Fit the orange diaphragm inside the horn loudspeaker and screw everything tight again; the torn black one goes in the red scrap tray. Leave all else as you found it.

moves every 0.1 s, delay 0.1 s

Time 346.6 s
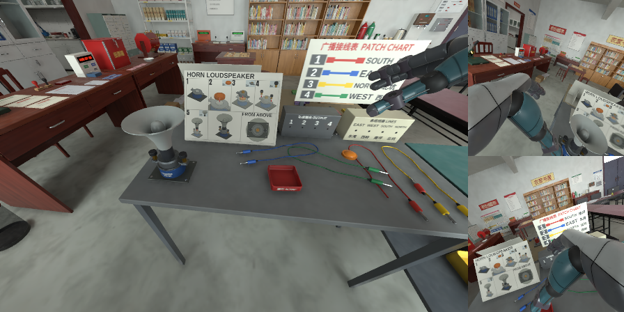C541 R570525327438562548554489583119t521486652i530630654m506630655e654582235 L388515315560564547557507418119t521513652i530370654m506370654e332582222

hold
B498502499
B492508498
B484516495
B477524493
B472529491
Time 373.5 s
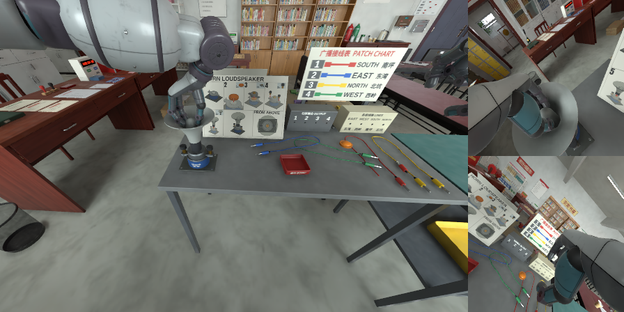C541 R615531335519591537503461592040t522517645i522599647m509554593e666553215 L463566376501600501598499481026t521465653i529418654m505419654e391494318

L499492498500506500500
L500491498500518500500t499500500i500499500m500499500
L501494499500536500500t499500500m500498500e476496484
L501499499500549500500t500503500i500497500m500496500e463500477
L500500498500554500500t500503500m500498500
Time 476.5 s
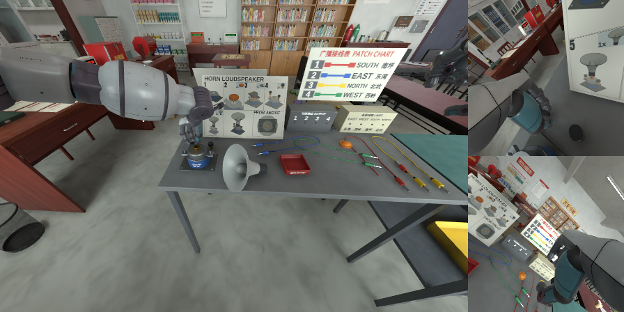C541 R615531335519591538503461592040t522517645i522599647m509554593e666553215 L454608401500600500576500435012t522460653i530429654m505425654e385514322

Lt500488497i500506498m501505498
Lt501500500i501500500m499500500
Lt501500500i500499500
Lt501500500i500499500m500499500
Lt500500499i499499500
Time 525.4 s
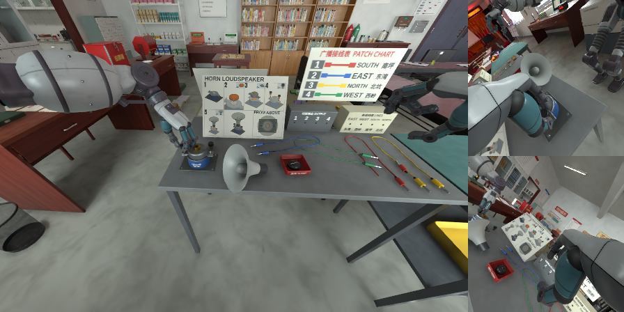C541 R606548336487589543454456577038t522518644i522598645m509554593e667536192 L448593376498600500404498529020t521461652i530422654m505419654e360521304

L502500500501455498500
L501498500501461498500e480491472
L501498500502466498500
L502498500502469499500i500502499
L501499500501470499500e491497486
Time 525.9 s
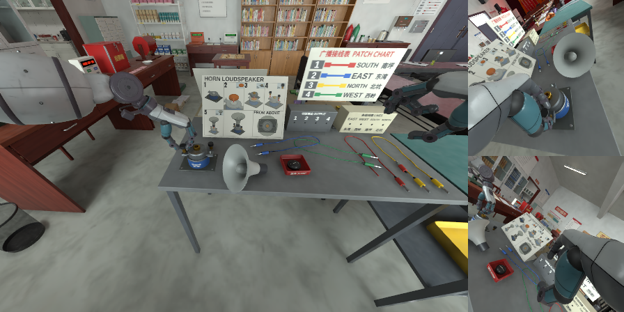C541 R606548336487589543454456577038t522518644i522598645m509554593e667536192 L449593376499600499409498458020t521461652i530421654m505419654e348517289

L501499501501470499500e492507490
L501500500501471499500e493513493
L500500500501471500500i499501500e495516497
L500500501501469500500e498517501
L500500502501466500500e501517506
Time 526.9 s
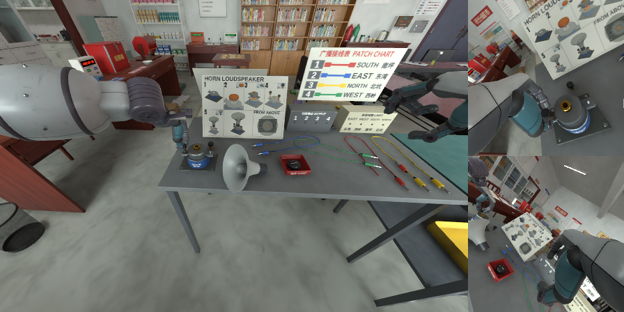C541 R605548336487589543454456577038t522518644i522598645m509554593e667536191 L450593376501600500515499401020t522461652i530421654m505419654e350524293

L500500502500447502500i499503499e544489544
L500500501499447502500
L500501501498446502500t501498500e547486538
L500501501498446502500t501497499e551469533
L500500501498447502500t502502501i500495502m501502501e552460527
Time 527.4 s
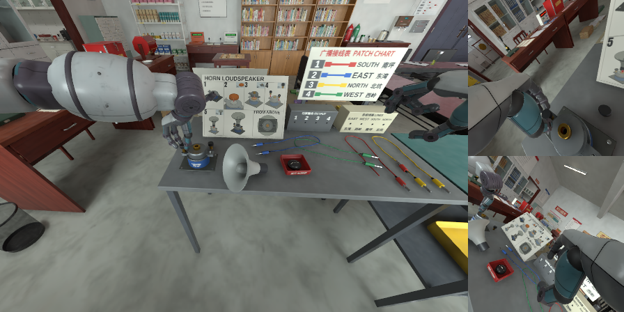C541 R605548336487589543454456577038t522518644i522598645m509554593e667536191 L449593377502600501591499458022t520464652i529423653m505419654e370519313

L499499501499446502500t502502501m501504501e546468521
L499499501499456502500e535477514
L499500501498477501500i500498500m500505500
Lt501494499i500504499m500502499
L500500499t502478494i500515496m500506497
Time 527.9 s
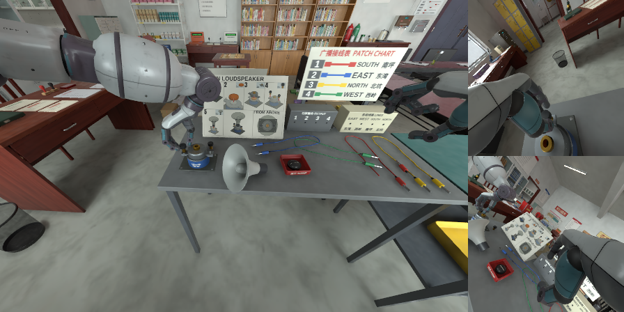C541 R605548336487589543454456577038t522518644i522598645m509554593e667536191 L449592377500600500596500526024t521466653i529418655m506424655e389505321

Lt504465487i500523492m500510495
L500500500500510500500t504461484i500522492m500511495e498494497
L500500500500531500500m501511495
L500500499500547499500i499520492e477490483
L500500498500553499500m501511495
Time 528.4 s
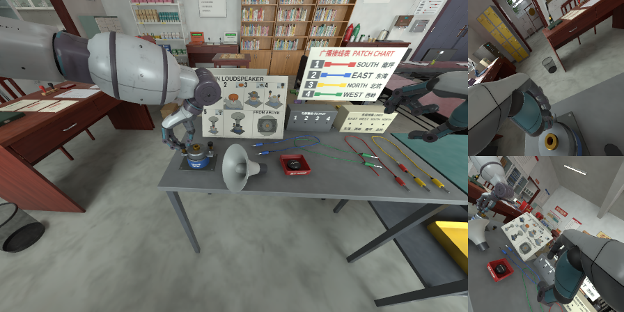C541 R605548336487589543455456577038t522518644i522598645m509554593e667536191 L449593377499600500600501497014t522461652i530426653m506426653e388504320

L500500498500554499500e456508473
L501500498499555499500e446526469
L500500497500555498500
L499500497500554498500
L500500496500552498500
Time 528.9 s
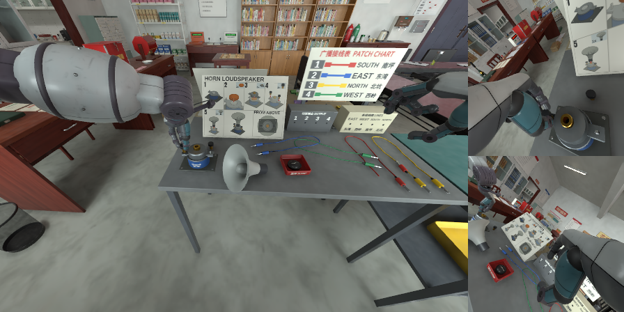C541 R606548336487589543454456577038t522518644i522598645m509554593e667536191 L450593377499600499552500415014t523460652i529425653m505427653e366510307

L500500497500549498500e459516459
L499500497500546498500
L499499497500542498500
L499499497500538498500e482508477
L499500497500536498500
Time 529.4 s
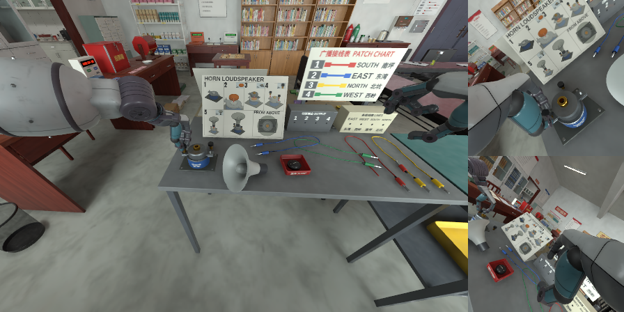C541 R606548336487589543454456577038t522518644i522598645m509554593e667536191 L450593376498600500471499404014t523460652i529424653m505426653e348518289

L499500497499534498500t502466486i500522491m501512495
L499499498499532498500
L499499498499532499500e498512500
L499499498500532499500e500518504
L499499499499533499500e503521510
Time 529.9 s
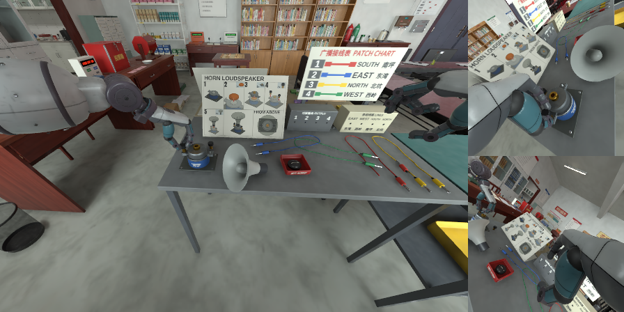C541 R605548336487589543454456577038t522518644i522598645m509554593e667535191 L449592375499600500421499438013t522459652i531425653m505426653e344521285

L499499499499534499500
L499499499499535499500
L499499499499538500500e517506524
L499499500499542500500
L499499500499547500500t502467486m502514494e529503535
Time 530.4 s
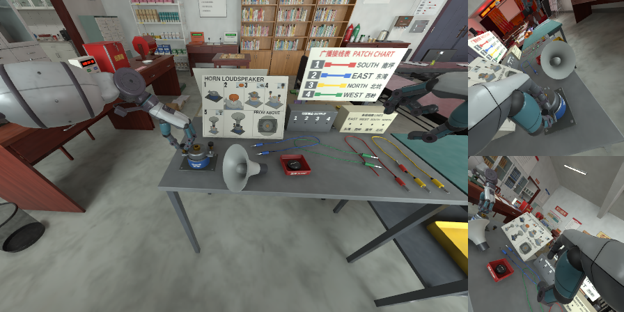C541 R606548336487589543454456577038t522518644i522598645m509554593e667536191 L449593376500600501400500500013t522459652i531425653m504425654e349529293

L499499500499551501500
L500499500499553501500e541499541
L500499500499553501500e543497539
L500499500500553502500e543491535
L500499500500554502500e541490530
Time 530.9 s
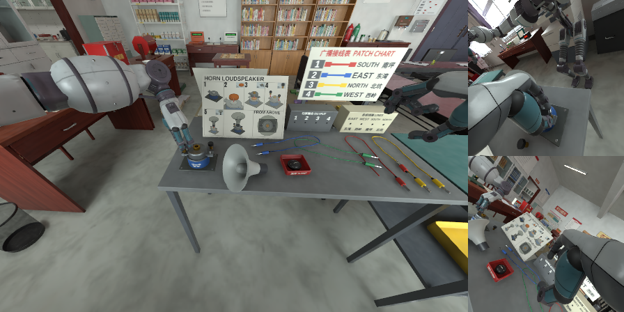C541 R606548336487589543454456577038t522518644i522598645m509554593e667536191 L448593376502600500442501582013t522459652i531426653m505426654e367531311

L500499500500554502500e538491526
Re500501500 L500499500501553502500t502470488i498517493m502511495e535477520
Re500498500 L501499500501553502500t501487496i499507498m501505498e532461514
L500499500501552502500t499500500i501500500m499500500e526464509
L500499500501536502500t499500500i501499500m499499500
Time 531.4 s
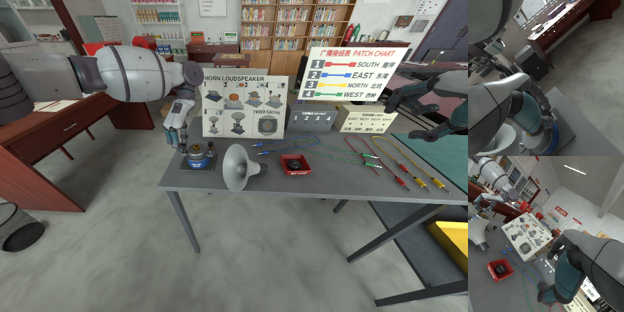C541 R605548336487589543454456577038t522518644i522598645m509554593e667536191 L449593377502600499537500593015t522461653i531425653m505426654e386520323

Lt499500500i500499500m500498500
L499500499501485501500t499499499i499499500e498500499
L498500499501461501500t499500499i500498500m500497500
L498500499500449501500t499502499i500495500m500496500e483508492
L498501499500446500500i500497500e476505487
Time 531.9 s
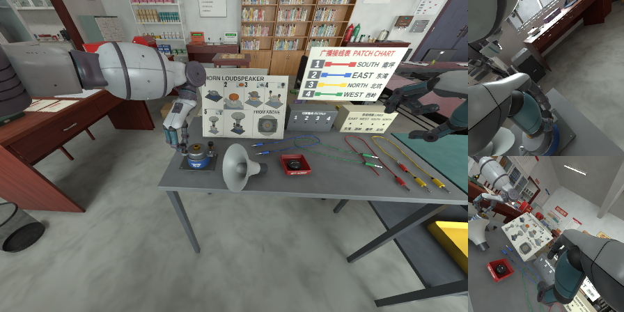C541 R605548336487589543454456577038t522518644i522598645m509554593e667536191 L449592376500600500524500597020t521464653i531423653m505423654e387517323

L498500499501445500500t500501499i500499500
L499500498500445500500t500501500i500500501m500498500
L499500498500445499500t500501501i499499501m501498501
L499500499501445499500i499498501m501498501e456504465
L500499499501445499500
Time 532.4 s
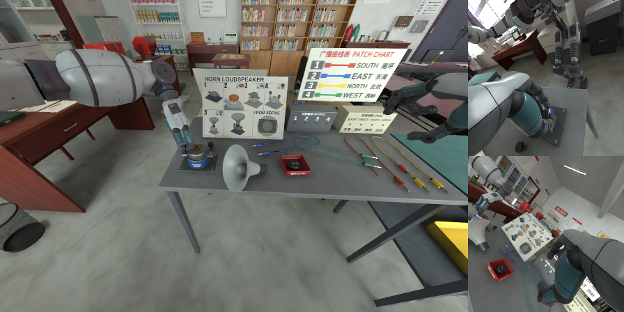C541 R606549336487589543454456577038t522518644i522598645m509554593e667536191 L448593376498600499431499573026t521466653i531420654m505419654e371522314

L501499499501446499500i500498500m500499500e458498458
L501499499501449498500i500499500
L501500499502453498500e469495463
L501500500502457499500
L501499500502464499500e483490475
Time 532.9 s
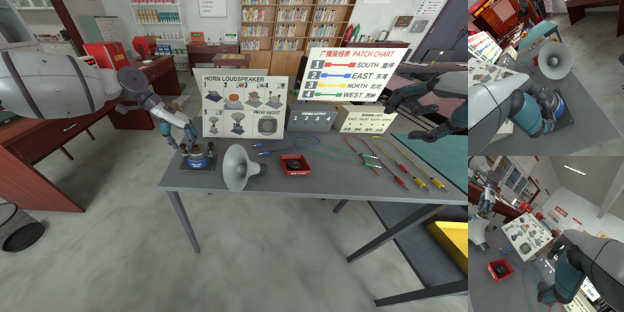C541 R606548336487589543454456577038t522518644i522598645m509554593e667536191 L449593376498600499401498489028t521467653i530418654m506418654e352520295

L501500499501469498500
L501499500501470499500
L502499500501470499500e492496487
L502499500502471500500e492506490
L501500499502471500500e494513494
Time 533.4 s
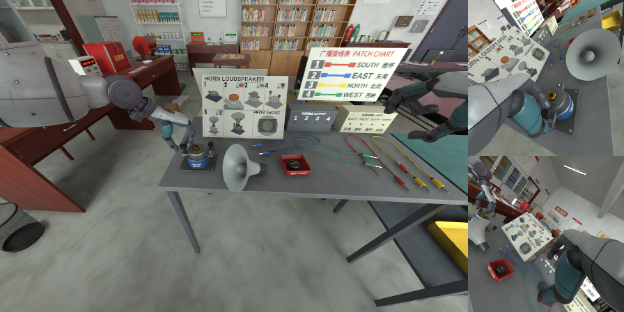C541 R605548336487589543454456577038t522518644i522598645m509554593e667536191 L449593375500600498423499436028t521467653i530418654m506418654e346515286

L501500500501470500500e495518498
L502499501501468500500e498520503
L501499502501465500500e502517508
L501499501502462501500
L502499501502459501500e516495522
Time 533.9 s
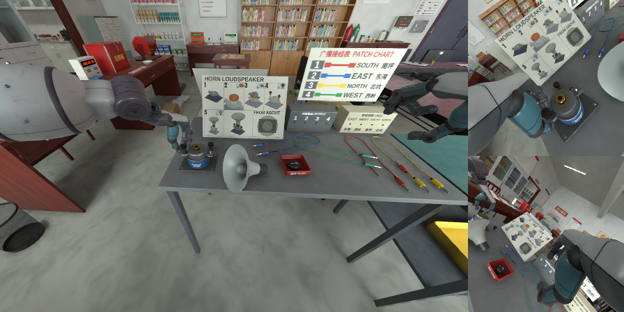C541 R606549337487589543454456577038t522518644i522598645m509554593e667536191 L449593376500600498472498404028t521467653i530418654m506418654e345524287

L502500501501455501500
L501500502501451501500i499500500e534487538
L501499503501448502500
L501499502500447502500e544491543
L501499502500447502500e546494541
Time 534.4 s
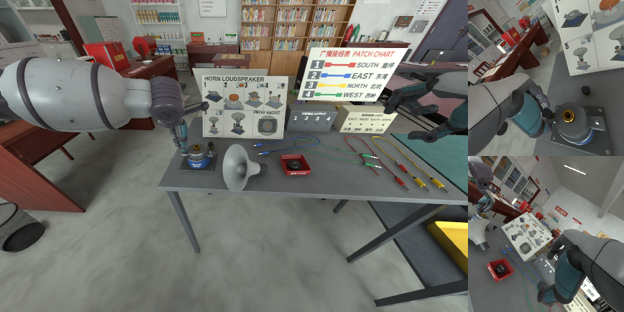C541 R605548336487589543454456577038t522518644i522598645m509554593e667536191 L449593376502600500556499417028t521467653i529418654m506418654e359520302

L501500502500446502500e548487537
L501500502499446502500m500501500e550471531
L500499501499446502500t500496500i501503500m500504500e549466525
L499499501499447503500t501493500i501507500m500505500e545467519
L499499501499462502500t500496500i500504500m500505500e530481512
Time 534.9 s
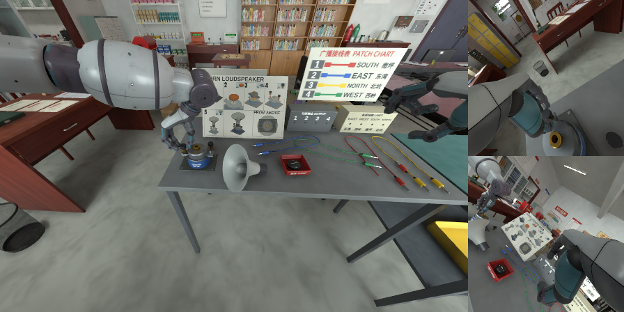C541 R605548336487589543454456577038t522518644i522598645m509554593e667536192 L449593377501600500600499502024t521465653i530419654m506420655e382510319

L499499502500483502500t501501500i500505500m500505500
L499500501500496501500t501498500i500502500m500501500
Lt503482495i500511497m501504498
Lt504466488i499519493m501508496
L500500500500516500500t505459483i499524490m501511495
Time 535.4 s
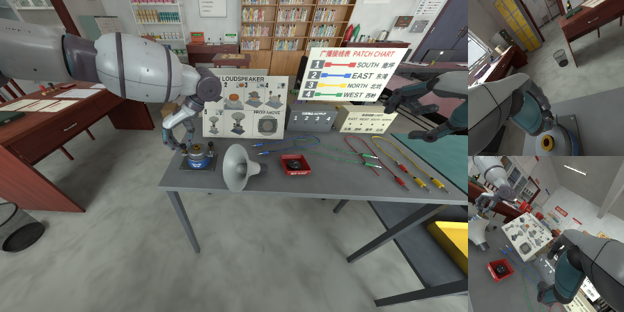C541 R606548336487589543454456577038t522518644i522598645m509554593e667536191 L449593377500600500597500526017t521462653i530424655m506426654e390505322

L500500500500537499500e484491488
L499500499500550499500i499526489m500512495
L500500499501553499500e466494476
L500500498501554499500e456510472
L501500498501554499500i499525490m501510496e445527467
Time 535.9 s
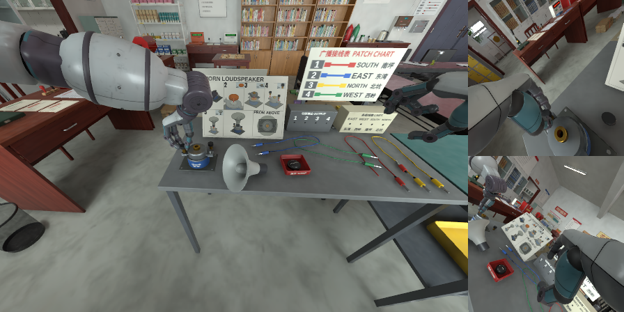C541 R605548336487589543454456577038t522518644i522598645m509554593e667536191 L450593377500600499589500454014t521460653i530424654m505427653e380502315

L500500498501554498500t505463485i499525490
L499500497500554498500t505464485i500524490m501509496
L499500497500552498500t504465486
L499500497501548498500t503467487i500523491m501508496e463518461
L500500498501544498500t502469487i498522491
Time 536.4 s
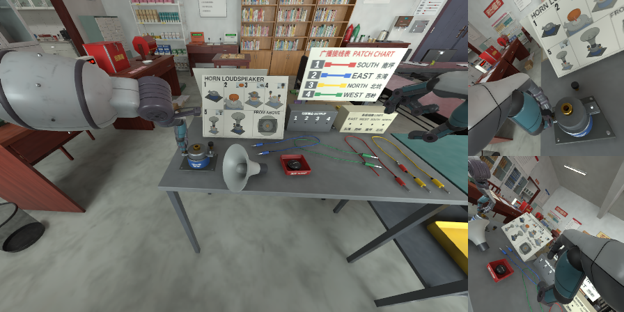C541 R606548336487589543454456577038t522518644i522598645m509554593e667536191 L450593376498600499511499401014t521460653i531424655m505427653e355514297

L500500498500539498500t502470489
L500500498499536498500m501508497e485508481
L500500498499535498500t503470488
L499500498499533498500
L499500498500532498500
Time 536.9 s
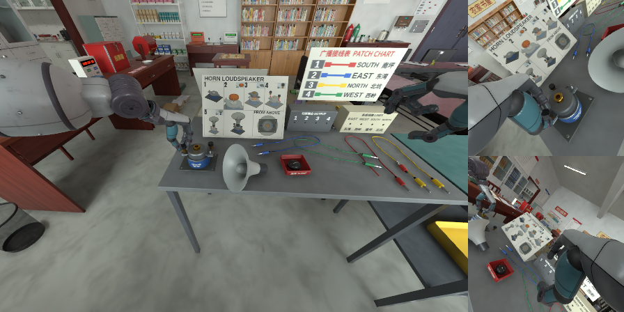C541 R606548336487589543454456577038t522518644i522598645m509554593e667536191 L449593376499600500445499417014t521459653i529423655m505426654e345519286

L500500498500532498500e498513500
L500499498499532499500e501519506
L499499498499533499500
L499500499499534499500
L500500498499536500500
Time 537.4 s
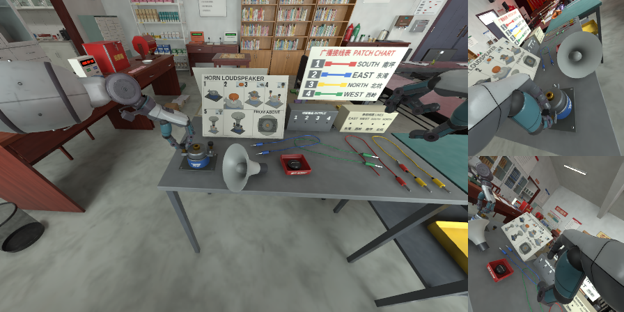C541 R605548336487589543454456577038t522518644i522598645m509554593e667536191 L449592375500600501407501463014t520459653i529423655m505426654e345526287

L499499499499539500500
L499500499498543500500e525505532
L499500499499548501500
L499499499499552501500t504470488i500524491m501510495e538501541
L499499499499553501500
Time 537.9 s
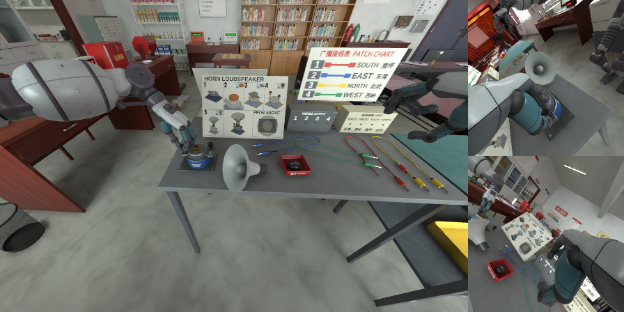C541 R606549336487589543454456577038t522518644i522598645m509554593e667536191 L448593376501600501409501541014t520459653i529423655m505426654e356531301

L499500500499553502500e543494538
L499499500499554502500e544489535
L499499500500554502500e540491529
L499499500500554502500t506468487i499521491e536487523
Re500497500 L499499500500553502500t504477492i499515494m501507497e534472518
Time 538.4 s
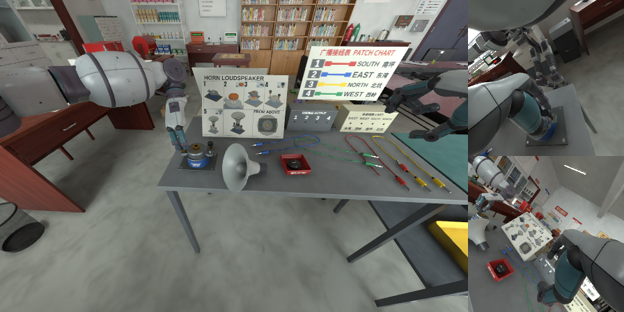C541 R605548336487589543455456577038t522518644i522598645m509554593e667536191 L448592376502600500485500599014t518460653i531425654m505426653e376528318

L500499500501553502500t501493498i499504498m500502499e531462513
L499499500501549502500t500500499i500499500m500499500e520470506
L499499500501530502500t500500499
L498499499500505502500t500499500i500499500m500498500
L498499499501477501500t500499500i500498500e496500498
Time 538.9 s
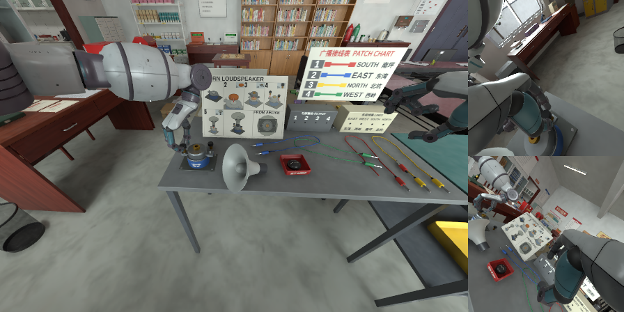C541 R605548336487589543455456577038t522518644i522598645m509554593e667536191 L448593377501600499556500583019t519464653i531424654m505425653e389516324

L499500499501456501500t500501500i500496500m500496500
L499500499500447501500t502502500i500495501m500495501e481507490
L498501499500446500500t503503500i499496500m501495501
L499499499500445499500
L499499499500445499500t502500500m501498500
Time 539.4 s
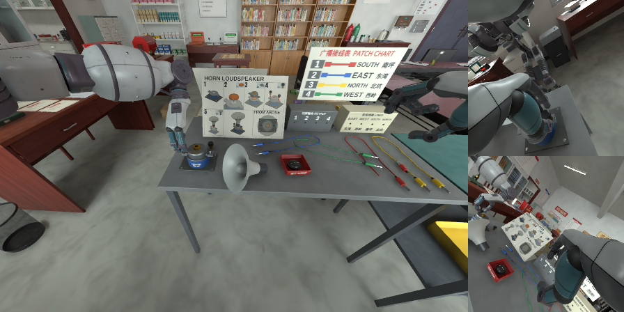C541 R605548336487589543454456577038t522518644i522598645m509554593e667536191 L448593376499600500478499598027t520467653i530419654m505419654e382519320

L499499499500445499500e458504468
L500500498500445499500m500499500
L501499498501445498500e457498460
L501499499501447498500
L500499499501450498500e465495460
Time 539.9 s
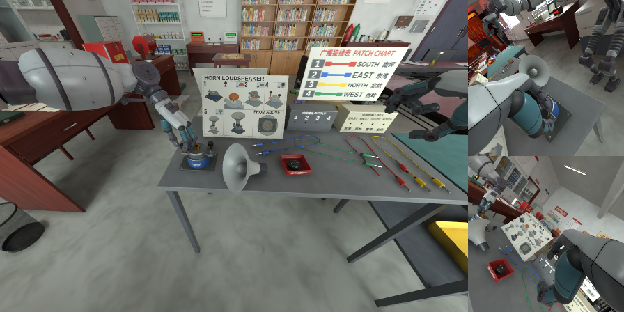C541 R605548336487589543454456577038t522518644i522598645m509554593e667536191 L448592376498600500406498534028t521467653i530418654m506418654e361520305

L501500499501454498500
L502499499501460498500
L502499499501466499500e484493477
L501499500501469499500
L502499500501470499500
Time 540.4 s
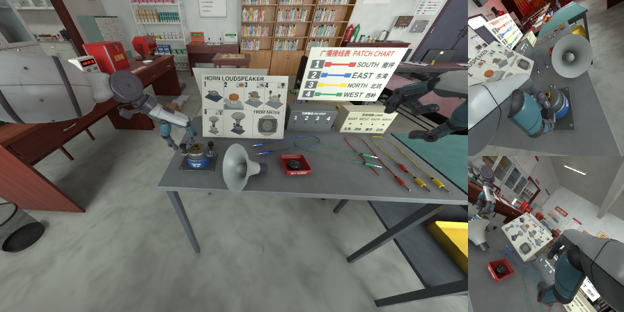C541 R606548336487589543454456577038t522518644i522598645m509554593e667536191 L449593375499600499408499462028t521467653i530418654m506418654e348518290

L502500500501471499500e492499488
L501499500502471500500e492509491
L501500500501470500500e493517495
L501499500501469500500e497518500
L501500501501467500500e499520504
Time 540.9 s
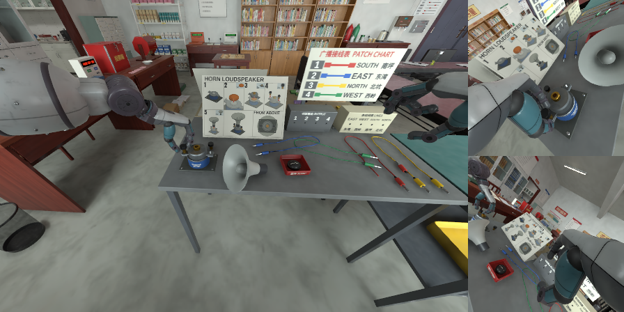C541 R606549337487589543454456577038t522518644i522598645m509554593e667536192 L449593375500600499441499419028t521467653i530418654m506418654e345519285

L501499502501464500500
L501499502501461500500
L502499501501457501500
L502499501501454501500i500500501e527491533
L502500502501450501500
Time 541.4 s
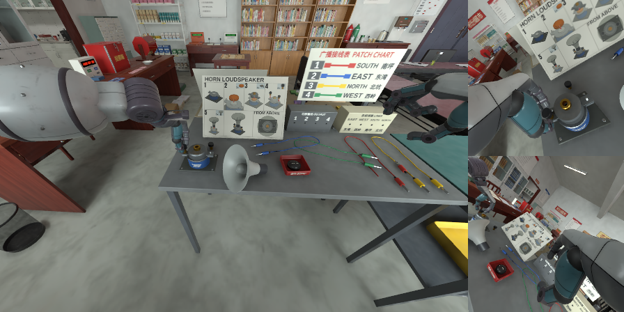C541 R606549337487589543454456577038t522518644i522598645m509554593e667536192 L449593376501600499508499400028t521467653i530418654m506418654e349524292

L501500502500447502500e541487543
L501500502500446502500
L501498503500446502500e546493540
L501500502499446502500i500500499e547483535
L500500501499446502500t500499500i500504499m500501500e550466529
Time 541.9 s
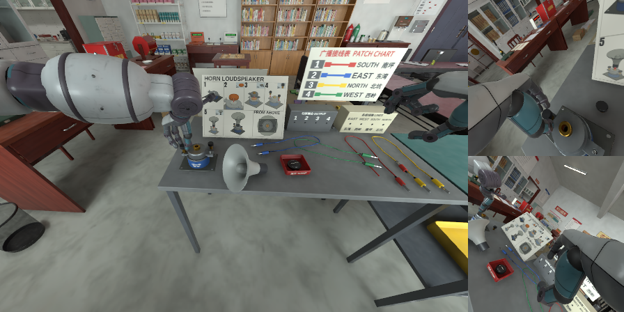C541 R605548336487589543454456577038t522518644i522598645m509554593e667536191 L449593377502600500587498451028t521467653i530418655m506418654e368519311

L499499501499446503500t500495500i500506499m500504500e549461523
L499498501499450502500t500492500i500504500e540473517
L500498502499468502500t500499500i500504500m500504500
Lt501502500i500499500m500504500e510495504
Lm500504500
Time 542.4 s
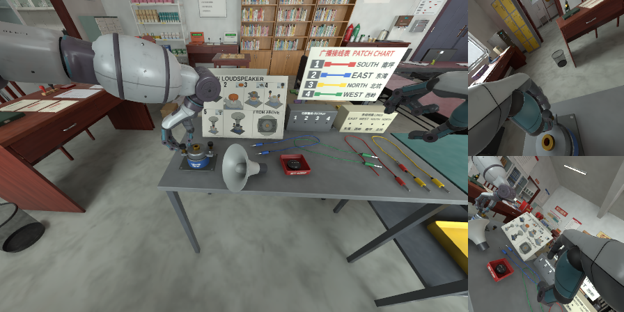C541 R605548336487589543455456577038t522518644i522598645m509554593e667536191 L449592377500600500597500526021t520464653i530423655m506422654e388506321

L499500500500499500500t501499500i500500501m500501500
Lt502484496i500510497m500503498
Lt503469490i499519493m500507496
L500500500t505460483i499525489m501511495
Lt505462484i499523490
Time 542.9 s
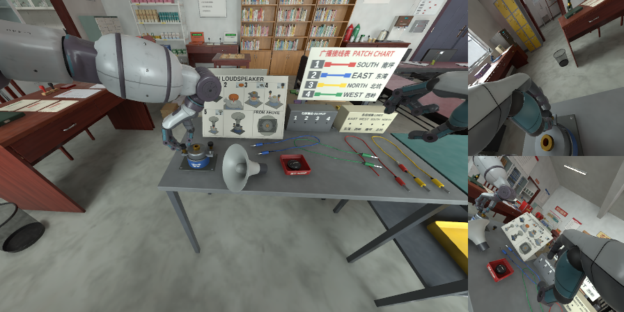C541 R605548336487589543454456577038t522518644i522598645m509554593e667536191 L449593377500600500596500527015t521462653i530425654m506426653e389506322

L499499499500512500500i500524490
L500500499501533500500e485492489
L500500499501548499500
L500500499500554499500e468492477
L500500498500555500500e458506473
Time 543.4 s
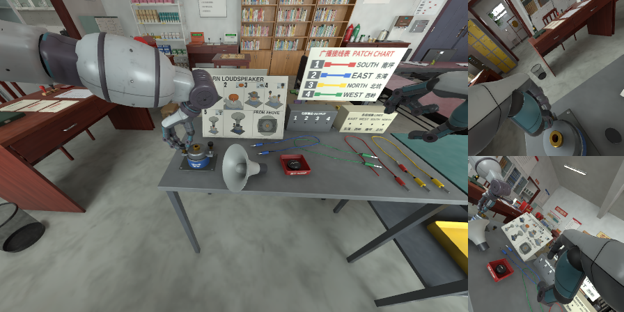C541 R605548336487589543455456577038t522518644i522598645m509554593e667536191 L449593377500600499597500476014t522461652i531425654m506426653e384504318

L500500498501554499500e448523468
L500500497501554498500e443532462
L499500497501554498500
L499500497501552499500
L500499497501549499500e462514460
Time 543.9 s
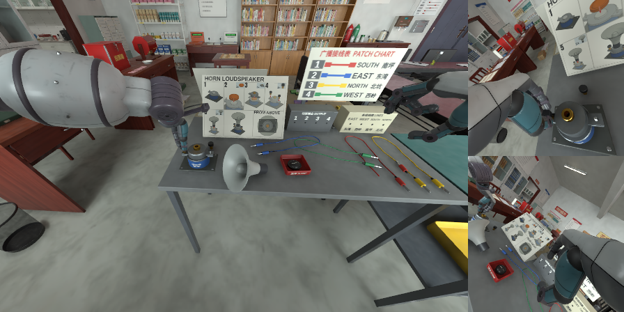C541 R606548336487589543454456577038t522518644i522598645m509554593e667536191 L450593376499600499533500406014t522460652i531425654m506426653e360513302

L499499497500546498500
L499499497500541498500
L499499497500537498500e484508479
L499500497499535498500t504465485m500512495
L499500497499533498500
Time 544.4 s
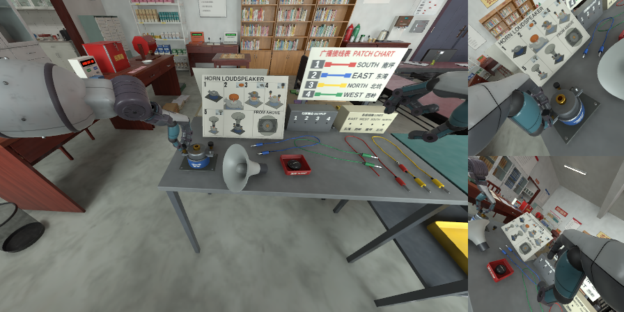C541 R606548336487589543454456577038t522518644i522598645m509554593e667536191 L449593376499600500458500409014t522459652i531425654m506425653e346519287

L499499497500532499500
L499499498500531499500
Re499500500 L499499498499531499500e501518505
L499499498499532500500
L498499498499534500500
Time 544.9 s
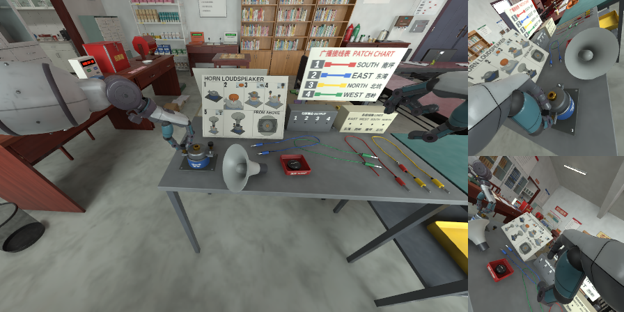C541 R606548336487589543454456577038t522518644i522598645m509554593e667536191 L449593376500600501415500448014t521459652i531425654m506425653e344524286

L498499498499536500500
L498499498499539500500
L498499499499542500500
L498499499499546501500e528504534
L498499499499551501500
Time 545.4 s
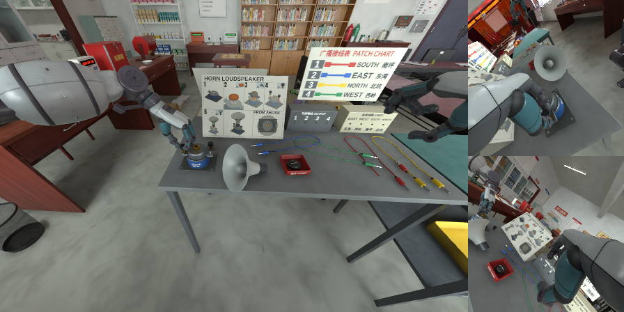C541 R605548336487589543454456577038t522518644i522598645m509554593e667536191 L449593376501600501401501517014t520459652i531425654m505425654e351530296

L498499500499554501500e541501542
L498499500499554502500t507465486m501513494e543495539
L499499500499553503500e544490536
L499499500500553502500e541490531
L499499500500554502500e537491525
